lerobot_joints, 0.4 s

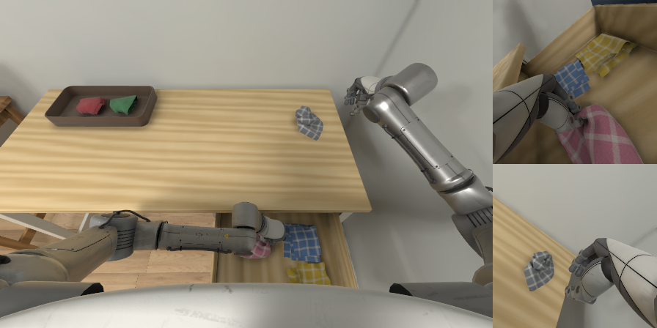R joints 25 48 -21 112 28 -73 39, 681 -356 1042, 17 0 -98, 98 0 17, 28, tips 15 29 134, 25 73 136, 7 73 135, -11 73 131. L joints 28 20 -87 101 27 -48 1, 324 -90 708, 0 7 -100, 0 100 7, 0, tips 16 -38 135, 26 -51 135, 6 -54 136, -11 -51 132. Torso joints 833. Base. Head 0 56. Camera 126 -2 1520, 56 0 -83, 0 -100 0
{"right_j1.pos": 24.9, "right_j2.pos": 47.6, "right_j3.pos": -20.6, "right_j4.pos": 111.8, "right_j5.pos": 28.1, "right_j6.pos": -72.8, "right_j7.pos": 38.6, "right_grip.pos": 27, "right_thumb_x.pos": 15.0, "right_thumb_y.pos": 28.8, "right_thumb_z.pos": 134.2, "right_index_x.pos": 25.2, "right_index_y.pos": 72.9, "right_index_z.pos": 135.6, "right_middle_x.pos": 6.7, "right_middle_y.pos": 72.9, "right_middle_z.pos": 135.3, "right_ring_x.pos": -11.0, "right_ring_y.pos": 72.7, "right_ring_z.pos": 131.1, "left_j1.pos": 28.1, "left_j2.pos": 20.2, "left_j3.pos": -86.8, "left_j4.pos": 100.8, "left_j5.pos": 27.4, "left_j6.pos": -48.3, "left_j7.pos": 1.4, "left_grip.pos": 0, "left_thumb_x.pos": 16.3, "left_thumb_y.pos": -37.7, "left_thumb_z.pos": 135.3, "left_index_x.pos": 25.7, "left_index_y.pos": -51.2, "left_index_z.pos": 134.7, "left_middle_x.pos": 6.3, "left_middle_y.pos": -54.0, "left_middle_z.pos": 135.8, "left_ring_x.pos": -11.3, "left_ring_y.pos": -51.1, "left_ring_z.pos": 131.6, "t1.pos": 833.5, "forward.pos": 0.0, "left.pos": 0.0, "turn_left.pos": 0.0, "pan.pos": 0.1, "tilt.pos": 55.9}

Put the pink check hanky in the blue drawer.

{"right_j1.pos": 24.9, "right_j2.pos": 47.6, "right_j3.pos": -20.6, "right_j4.pos": 111.8, "right_j5.pos": 28.1, "right_j6.pos": -72.8, "right_j7.pos": 38.6, "right_grip.pos": 27, "right_thumb_x.pos": 14.8, "right_thumb_y.pos": 28.9, "right_thumb_z.pos": 134.2, "right_index_x.pos": 25.0, "right_index_y.pos": 72.6, "right_index_z.pos": 136.3, "right_middle_x.pos": 6.7, "right_middle_y.pos": 72.9, "right_middle_z.pos": 135.3, "right_ring_x.pos": -11.0, "right_ring_y.pos": 72.7, "right_ring_z.pos": 131.2, "left_j1.pos": 27.7, "left_j2.pos": 19.9, "left_j3.pos": -86.6, "left_j4.pos": 100.2, "left_j5.pos": 27.2, "left_j6.pos": -47.4, "left_j7.pos": 1.4, "left_grip.pos": 27, "left_thumb_x.pos": 14.6, "left_thumb_y.pos": -27.2, "left_thumb_z.pos": 134.5, "left_index_x.pos": 25.8, "left_index_y.pos": -74.6, "left_index_z.pos": 135.5, "left_middle_x.pos": 6.3, "left_middle_y.pos": -72.3, "left_middle_z.pos": 135.4, "left_ring_x.pos": -11.3, "left_ring_y.pos": -73.4, "left_ring_z.pos": 131.4, "t1.pos": 833.5, "forward.pos": 0.0, "left.pos": -0.1, "turn_left.pos": 0.0, "pan.pos": 0.1, "tilt.pos": 55.9}
